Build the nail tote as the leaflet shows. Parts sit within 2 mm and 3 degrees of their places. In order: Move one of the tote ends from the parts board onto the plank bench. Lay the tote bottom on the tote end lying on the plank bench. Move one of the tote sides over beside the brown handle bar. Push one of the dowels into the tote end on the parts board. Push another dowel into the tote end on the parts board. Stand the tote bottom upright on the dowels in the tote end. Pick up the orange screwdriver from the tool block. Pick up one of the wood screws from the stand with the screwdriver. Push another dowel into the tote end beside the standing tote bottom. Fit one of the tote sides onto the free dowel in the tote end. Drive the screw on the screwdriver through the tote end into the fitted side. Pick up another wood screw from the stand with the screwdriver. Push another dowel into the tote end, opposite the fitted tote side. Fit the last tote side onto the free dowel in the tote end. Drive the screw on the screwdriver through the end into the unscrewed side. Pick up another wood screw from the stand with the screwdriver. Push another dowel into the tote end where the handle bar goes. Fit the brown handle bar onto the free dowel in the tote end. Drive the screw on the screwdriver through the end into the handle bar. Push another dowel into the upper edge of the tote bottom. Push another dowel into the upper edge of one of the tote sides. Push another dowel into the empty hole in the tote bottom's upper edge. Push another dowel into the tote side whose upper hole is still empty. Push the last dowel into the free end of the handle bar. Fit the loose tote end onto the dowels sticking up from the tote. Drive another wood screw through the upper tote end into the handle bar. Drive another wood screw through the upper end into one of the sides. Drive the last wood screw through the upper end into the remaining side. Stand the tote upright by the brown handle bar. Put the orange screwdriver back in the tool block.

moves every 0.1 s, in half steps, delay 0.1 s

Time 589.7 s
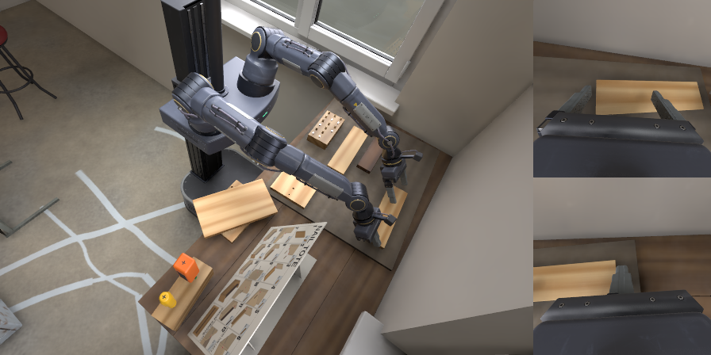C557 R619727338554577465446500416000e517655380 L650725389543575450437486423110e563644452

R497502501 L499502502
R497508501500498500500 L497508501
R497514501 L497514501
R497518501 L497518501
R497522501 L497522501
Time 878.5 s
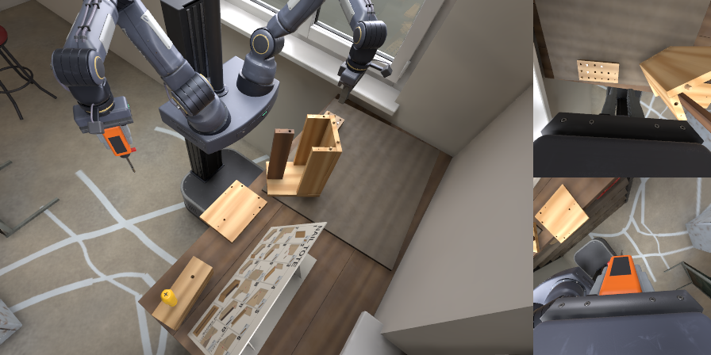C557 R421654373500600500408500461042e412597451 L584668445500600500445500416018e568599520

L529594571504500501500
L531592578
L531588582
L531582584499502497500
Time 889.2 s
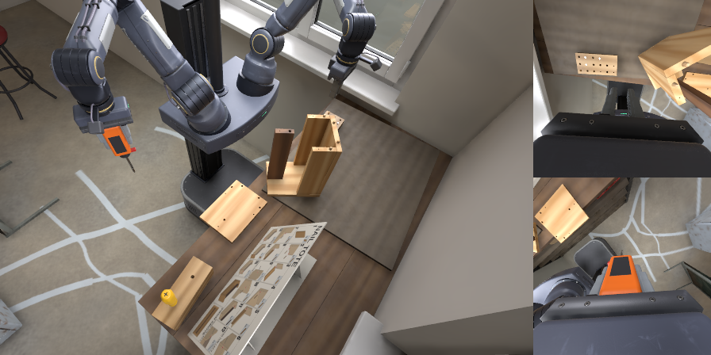C557 R421654373500600500408500461042e412597451 L576665447500600500443500418018e563596523

L532596569504500500500
L533596572
L532588576502502501500
L532584580
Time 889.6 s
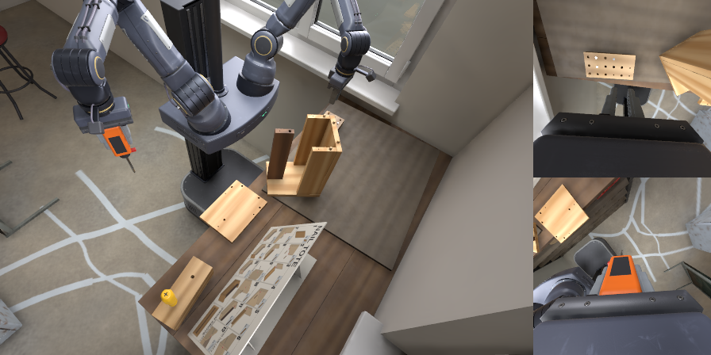C557 R421655373500600500408500461042e412597451 L581682460500600502443501418018e563597530

L533584585
L533582585498500499500
L528580581496500499500
L525582576496502499500e518520526
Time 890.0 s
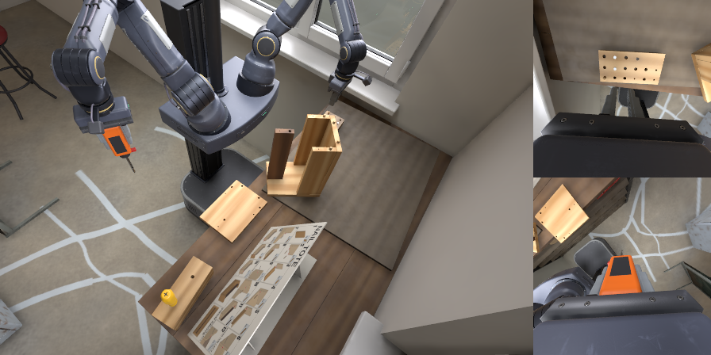C557 R421655373500600500408500461042e412597451 L589701478500600501442501418018e563598536

L521582559
L515574540
L506554517
L502534507
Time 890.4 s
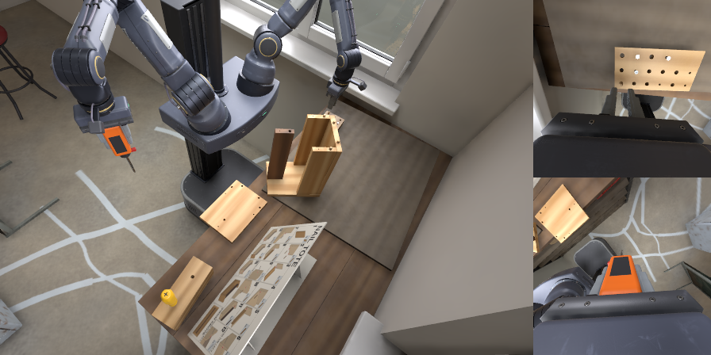C557 R421654373500600500408500461042e412597451 L593718489500600500442500419018e569603539

L499514502
hold
L498500499
hold
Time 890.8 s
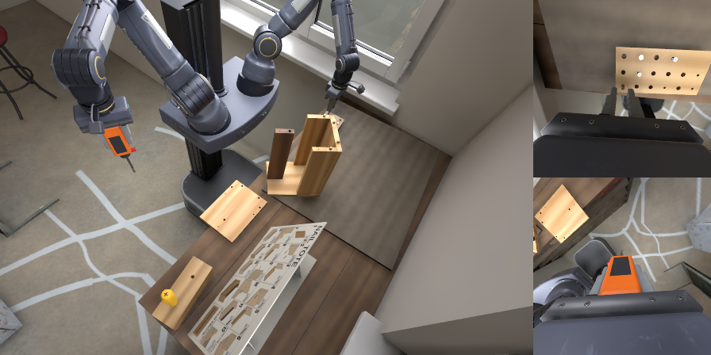C557 R421655373500600500408500461042e412597451 L593721489500600500442500419018e572605539

hold
L499504502
L500512500
L500518500
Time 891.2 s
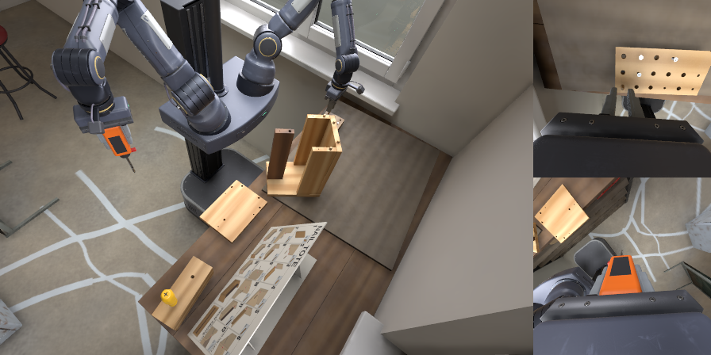C557 R421655373500600500408500461042e412597451 L593722489500600500442500419018e572605538

L500522500
L500518500
L499514502
hold
